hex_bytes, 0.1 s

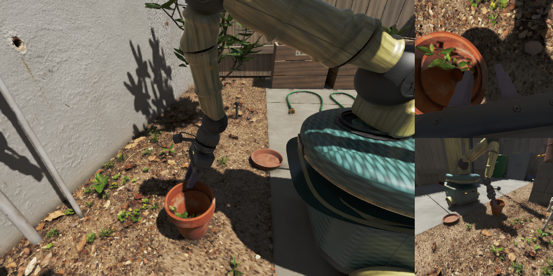R -84 438 471, -41 91 -9, -21 0 98, 36. Camera 586, -3 51 86, 100 6 0

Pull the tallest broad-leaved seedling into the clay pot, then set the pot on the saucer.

7FA800849800800800AC1
